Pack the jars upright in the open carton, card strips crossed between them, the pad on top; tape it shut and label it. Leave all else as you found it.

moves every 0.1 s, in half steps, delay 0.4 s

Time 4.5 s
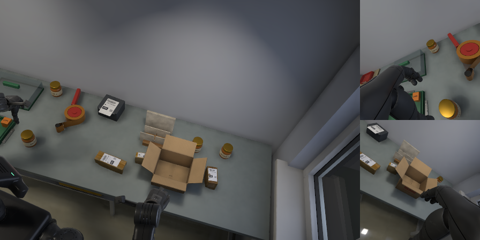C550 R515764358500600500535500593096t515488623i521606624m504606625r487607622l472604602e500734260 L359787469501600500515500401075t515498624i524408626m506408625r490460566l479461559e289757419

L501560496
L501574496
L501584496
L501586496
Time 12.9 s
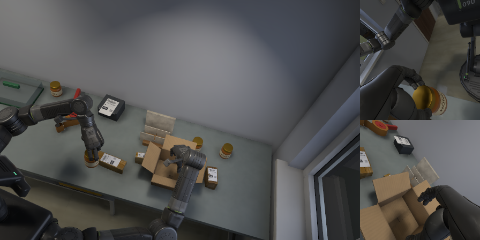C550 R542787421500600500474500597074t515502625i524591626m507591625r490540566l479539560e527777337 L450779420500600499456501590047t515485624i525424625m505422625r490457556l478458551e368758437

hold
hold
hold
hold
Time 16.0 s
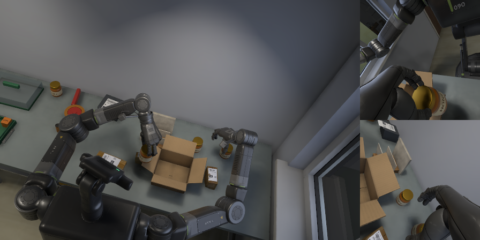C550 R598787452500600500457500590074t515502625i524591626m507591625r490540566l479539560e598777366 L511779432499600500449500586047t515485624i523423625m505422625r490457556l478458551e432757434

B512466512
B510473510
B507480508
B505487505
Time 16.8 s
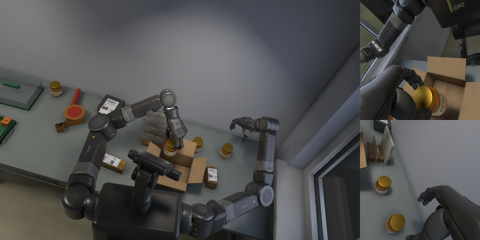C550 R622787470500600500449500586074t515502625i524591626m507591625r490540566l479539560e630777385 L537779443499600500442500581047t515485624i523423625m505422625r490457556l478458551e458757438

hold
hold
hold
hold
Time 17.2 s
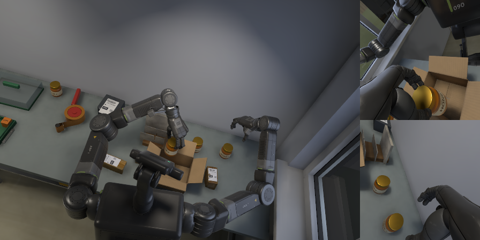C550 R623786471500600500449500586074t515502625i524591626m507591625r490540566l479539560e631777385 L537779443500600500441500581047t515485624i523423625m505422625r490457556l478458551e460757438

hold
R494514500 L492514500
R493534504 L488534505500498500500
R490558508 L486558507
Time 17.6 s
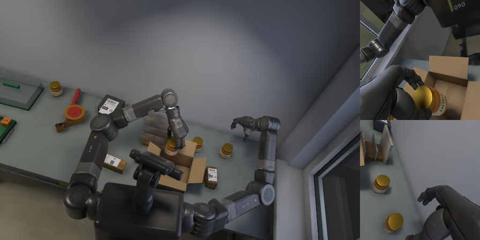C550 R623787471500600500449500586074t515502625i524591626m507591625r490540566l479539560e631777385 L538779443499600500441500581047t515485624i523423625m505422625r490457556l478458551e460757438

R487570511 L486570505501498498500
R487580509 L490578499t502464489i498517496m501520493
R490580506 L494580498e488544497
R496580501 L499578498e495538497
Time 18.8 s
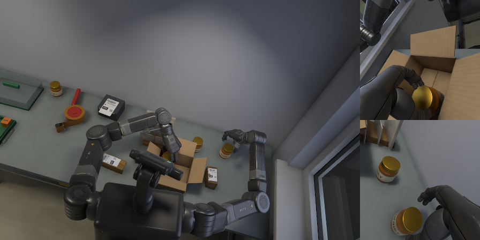C550 R621820473500600500449500586074t515502625i524591626m507591625r490540566l479539560e630790380 L536815445500600500440500580047t514485624i523424625m506422625r490457556l478458551e454777437

Le502500499
hold
hold
hold
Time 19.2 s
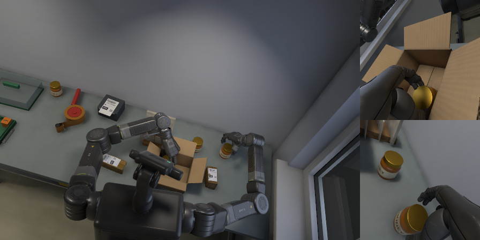C550 R621824473500600500449500586074t515502625i524591626m507591625r490540566l479539560e629792379 L535822445500600500440500580047t515485624i523424625m506423625r490457556l478458551e454781436

Rt500504500i500495500m500494500 L499502498t501481497i499508499m500510498
Rt500509500i500490500m500489500 Lt500499500i500500501m500501500
Rt500510500i500489500m500488500 Lt500501500i500499500m500499500
Rt500510500i500489500m500488500 Lt500501500i500498500m500498500
Rt500509500i500488500m500488500 Lt500501500i500498500m500498500
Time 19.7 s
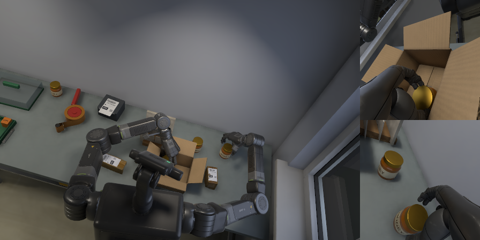C550 R621824473500600500449500586074t515502625i524591626m507591625r490540566l479539560e629791379 L535822445500600500440500580047t514485624i523424625m506423625r490457556l478458551e454781436

Rt500509500i500488500m500501500 Lt500502500i500497500m500497500
Rt500505499i500498499m500498499 Lt500504500i500495500m500496500r500500503l500501503
Rt501520496i499494498m499492497r500500497l500501498 Lt500503500i500497500m500497500r500501504
R499498498t503533492i498486497m499484496l501500497 Li500499500m500499500r500502507l501502506
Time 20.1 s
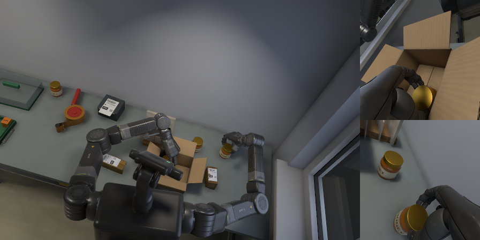C550 R621824474500600500449500586051t515513625i524579626m507579626r490540566l479539560e629791379 L536823445500600500440500580052t515488624i524421625m506420625r490457556l478458551e454781436

Rt503535491i498483497m499483495r500500497l501501497 Lt501500500m500501500l500501503
Rt503536490i498480496m500481495r500500497l501501497 Lr500500504
Rr500500497 Lt501499500r500500502l500500502
Rr500500497l500500498 Lr500500502
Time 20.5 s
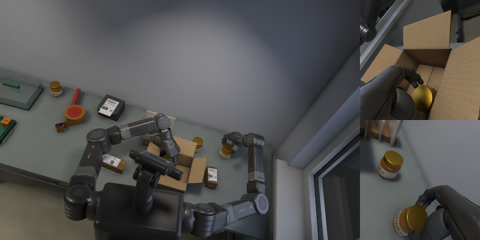C550 R621824473500600500449500586049t515514624i524578625m506578625r490540565l478539559e629791379 L536823445500600500440500580058t514490624i524417625m506417625r490458559l478459553e454781436

Rt503537490r500500497l500500498 Lt501499500
Lr500500502l501500502
Rr500501497l500501498
hold
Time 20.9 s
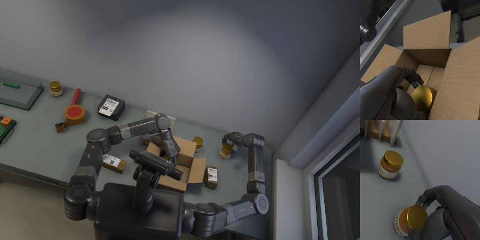C550 R621824473500600500449500586047t516514624i524576625m506577625r490540561l479540555e629791379 L536823445500600500440500580057t515489624i524418625m506418625r490459564l478460557e454781436

hold
R498498499r499501499l500501498 Lt502499500
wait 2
Rr500501499
hold
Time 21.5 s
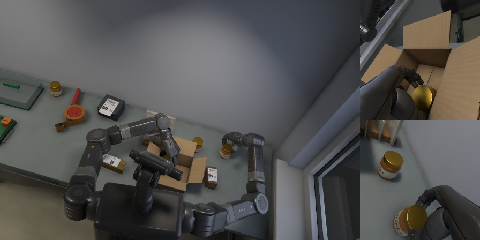C550 R621824474500600500449500586047t516514625i524576625m506577625r490541557l478541552e629791379 L536823445500600500440500580056t515489624i524418625m506418625r490459566l479461559e454781436

R499494498 L498496499
R499480498 L498482499
R499460498 L496462499
R496422499 L497432497
R496390499 L497408497t499500500
R496372499 L497388497e508440510
R495374497500498500500 L492386500500496500500e504436509
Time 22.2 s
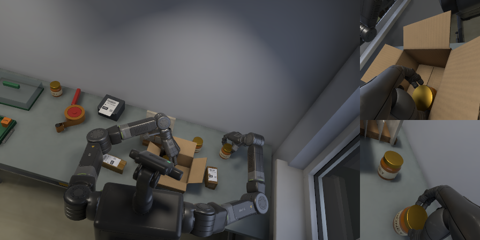C550 R621824473500600499449501586047t516514625i524576625m506577625r490542556l478542551e629791379 L536822445500600500440500580055t516488624i524418625m506418625r490459566l479461559e454780436

R487386493500492500500 L478400505500486500500e485444509
R474396487500484500500 L462416511500476500500
R455416476500472500500 L438442517500462500500
R436436467500460500500 L418462522500448500500
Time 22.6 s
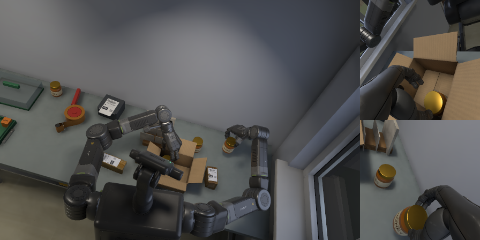C550 R621806474500600500449500586047t516514625i524576625m506577625r490542556l478542551e630785383 L535805445500600500440500580055t516488624i524418625m506418625r490459566l479461559e454772437

R416460457500446500500 L399482529500436500500
R402476449500436500500 L390490531500430500500
R392486445500430500500e487506519 L388496533500428500500e370500460
R391490442500426500500e492492514 L388496533500428500500e378494452
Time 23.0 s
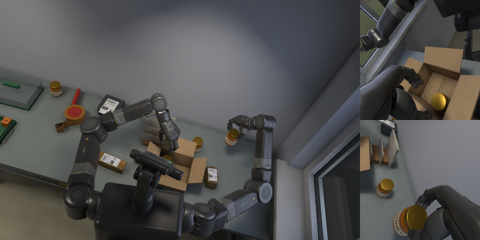C550 R616786471500600500440500580047t516514625i524576625m506577625r490542556l478542551e629777388 L529788447500600500429500570055t515488624i524418625m506418625r490459566l479461559e447764438

R390492440498426501500e494482515 L388494533500428500500e387492443
R390492440498426501500e490478522 L388494533500428500500e398494438
R387492441499426502500e484474529 L388496535500428500500e407492436
R389492444499426502500e478474536 L388496535500428500500
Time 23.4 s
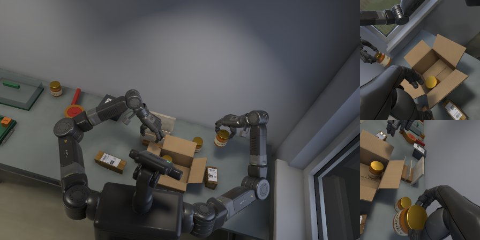C550 R598781462501600501413500549047t516514625i524576625m506577625r490542556l478542551e627778392 L508786453500600500405500531055t515488624i524418625m506418625r490459566l479461559e421764433

R396492446499432502500e473472539 L388496535500428500500
R409494453498440501500e469480539 L388496533500428500500
R435494464499456502500e475482531 L390494533500428500500
R459496477500472500500e485482519 L390496533500428500500
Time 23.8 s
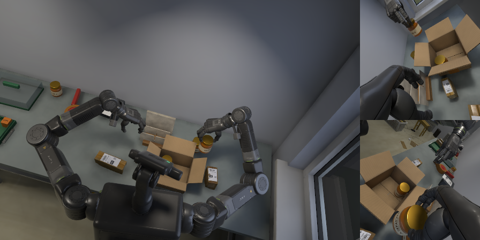C550 R577780451501600501400501500047t516514625i524576625m506577625r490542556l478542551e626773395 L486785460500600500402500481055t515488624i524418625m506418625r490459566l479461559e399763421

R482496489500488500500e497486505 L392494534500428500500
L392494532499428502500
L401496530499434502500
L415496525499444502500
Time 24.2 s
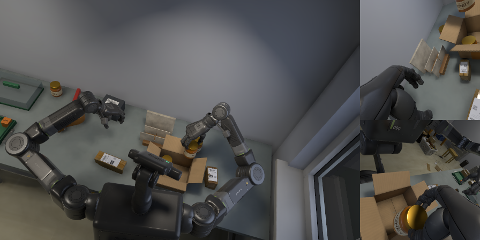C550 R559779442500600500408500460047t516514625i524576625m506577625r490542556l478542551e620769403 L464785468500600500423500436055t515488624i524418625m506418625r490459566l479461559e386761408

L439496519502460501500
L460496512502472501500
L482496504
L496498499499496502500
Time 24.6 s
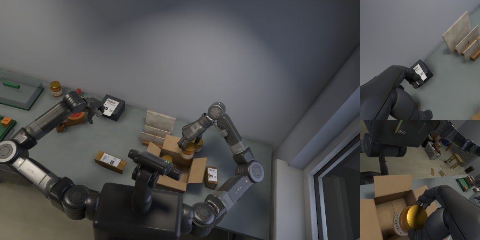C550 R556779440500600500411500455047t516514625i524576625m506577625r490542556l478542551e620767403 L442785474500600500462500407055t515488624i524418625m506418625r490459566l479461559e380760399

hold
hold
hold
hold
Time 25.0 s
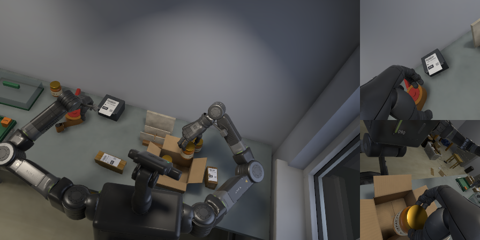C550 R556779440500600500411500455047t516514625i524576625m506577625r490542556l478542551e620767403 L433784478500600500483500401055t515488624i524418625m506418625r490459566l479461559e379760397

hold
R503496497 L503496497
L505496497
R503496497
hold
R501496496
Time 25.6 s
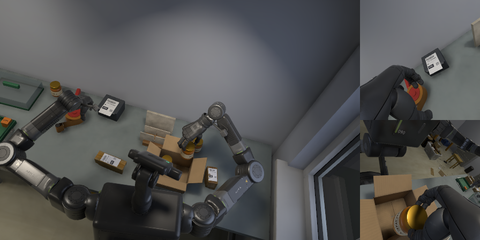C550 R556779440500600500411500455047t516514625i524576625m506577625r490542556l478542551e620767403 L433784477500600500483500402055t515488624i524418625m506418625r490459566l479461559e379760397

hold
R501510496i497480495r500501500
R501532498
R501560498
R501580498 L501498498
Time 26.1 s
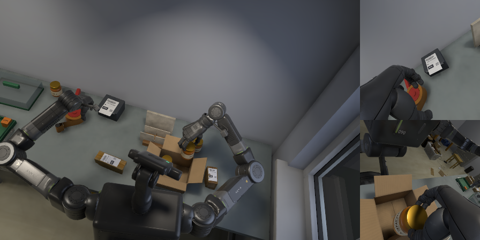C550 R557779440500600500411500455047t516514625i524576625m506577625r490542556l478542551e620767403 L433784477500600500483500402055t515488624i524418625m506418625r490459566l479461559e379760397

R501590496
R499594496
R501594496e508536479
R501592498e505534481
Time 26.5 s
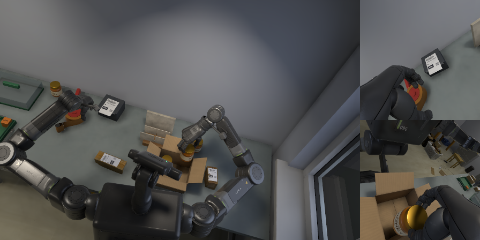C550 R557786440500600500411500455047t516514625i524576625m506577625r490543556l478542551e621771402 L433784477500600500483500402055t515488624i524418625m506418625r490459566l479461559e379760397

R501584498e502532484
R501566498e501526488
R501546498
R501530498
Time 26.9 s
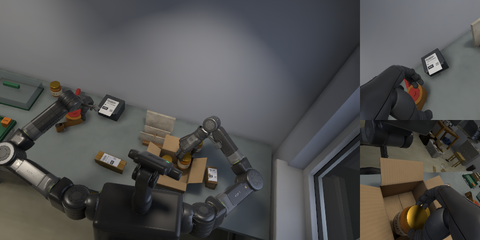C550 R557805440500600500411500455047t516514625i524576625m506577625r490543556l478542551e622779398 L433784477500600500483500402055t515488624i524418625m506418625r490459566l479461559e379760397

R501518498
hold
hold
hold
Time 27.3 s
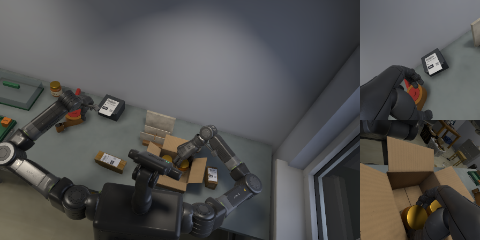C550 R557820440500600500411500455047t516514625i524576625m506577625r490543556l478542551e623785395 L433784477500600500483500402055t515488624i524418625m506418625r490459566l479461559e379760397

R501500498t501529493i498485497m500487496
Rt500510499i499495499m500495499
Rt500499500i500501500m500501500
Rt500499500i500501500m500501500
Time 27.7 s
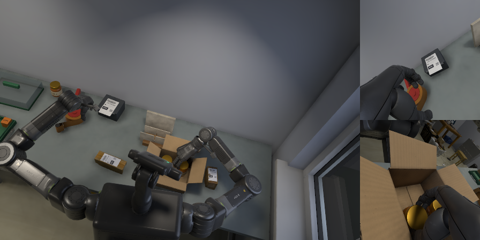C550 R557822440500600500411500455047t516514625i524576625m506577625r490543556l478542551e623786394 L433784477500600500483500402055t515488624i524418625m506418625r490459566l479461559e379760397

Rt500498500i500502500m500502500
Rt500498500i500502500m500502500
Rt500495500i500505500m500505500r500499501l500499501
Rt500497500m500504500r500500503
Rt500498500i500502500m500501500r500499504l501498505
Rt500500499r500497504l500499504
Rt500501499i500499500r500498506l501499506
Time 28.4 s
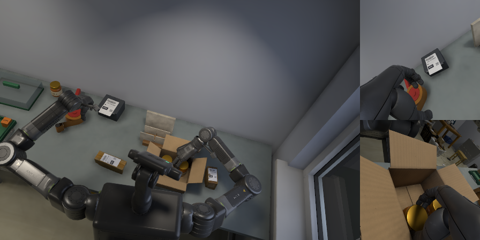C550 R557823440500600500411500455054t516511625i524580625m506580625r490543556l478542551e623786394 L433784478500600500483500402055t515488624i524418625m506418625r490459566l479461559e379760398

hold
Rr500500504l501499504
Rt499500500l500500502
R502488499l500500501
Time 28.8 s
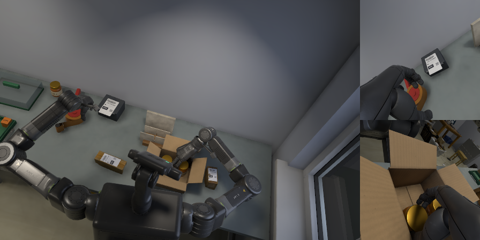C550 R557823440500600500411500455057t515511624i524583625m506582625r490541561l478540555e623786394 L433784477500600500483500402055t515488624i524418625m506418625r490459566l479461559e379760397

R501472498r500500501
R501444498t500500501
R501414498t501500501
R500392500
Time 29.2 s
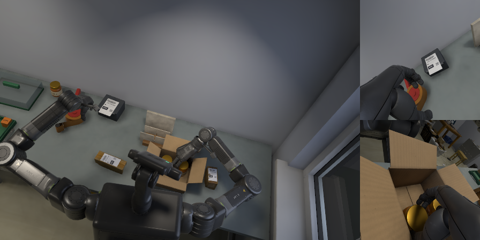C550 R557823440500600500411500455056t515511624i524582625m506582625r490540565l479539559e623786394 L433784477500600500483500402055t515488624i524418625m506418625r490459566l479461559e379760397

R501384502500502500500e496450524
R509392513500508500500e494450521
R519410530500516500500e495456517
R533438556500530500500e494468515
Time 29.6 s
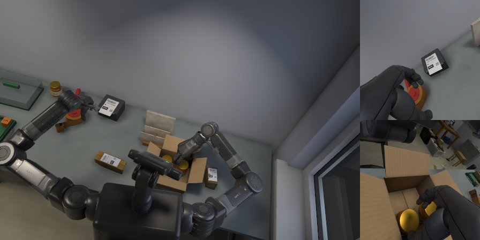C550 R557810440500600500411500455056t515511625i524582625m506582625r490540566l479539559e623782396 L433784477500600500483500402055t515488624i524418625m506418625r490459566l479461559e379760397

R549466583500544500500e495476513
R559486604500554500500e493480511
R565500614500558500500
R566512612500558500500
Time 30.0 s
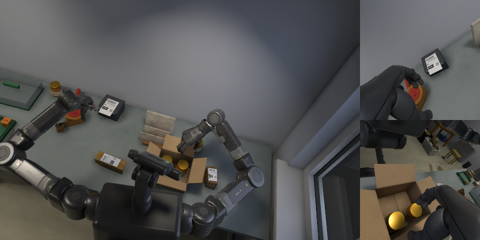C550 R559790444500600500408500462055t515511625i524582625m506582625r490540566l479539559e622773400 L433784477500600500483500402055t515488624i524418625m506418625r490459566l479461559e379760397

R560524603502554499500
R546546578502542499500
R527574546502526499500
R511586520
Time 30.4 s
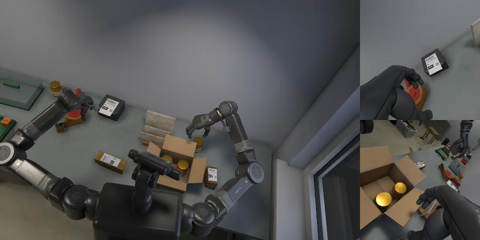C550 R570788465500600499400500498055t515511625i524582625m506582625r490540566l479539559e620769403 L433784478500600500483500402055t515488624i524418625m506418625r490459566l479461559e379760397

R505570505502504499500
R502540501
hold
hold
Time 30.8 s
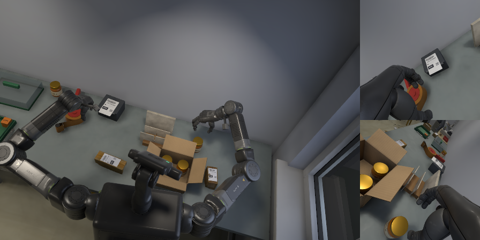C550 R578799479500600499403500522055t515511625i524582625m506582625r490540566l479539559e617770405 L433784477500600500483500402055t515488624i524418625m506418625r490459566l479461559e379760397

hold
R501498498
R501500498t500497500i500503500m500504500
R501512498t500491500i500509500m500509500e502500499
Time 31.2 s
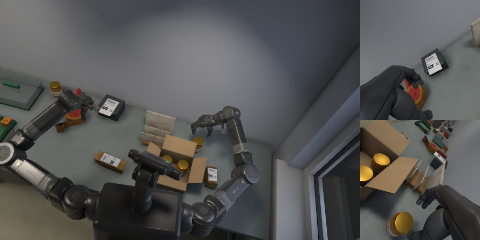C550 R578807480500600500403500523055t515511625i524582625m506582625r490540566l479539559e617775404 L433784477500600500483500402055t515488624i524418625m506418625r490459566l479461559e379760397

R501528498t500491500i500509500m500510500e501506496
R501546496e501516496
R501558498
R501558496
R501546498
R501534498
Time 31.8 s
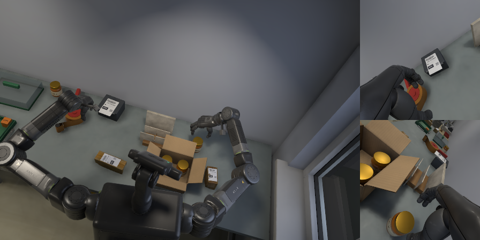C550 R578809480500600500403500523070t515505625i524589626m506589626r490540566l479539559e618776404 L433784477500600500483500402055t515488624i524418625m506418625r490459566l479461559e379760397

R501526498
R501514498
R501504498
hold
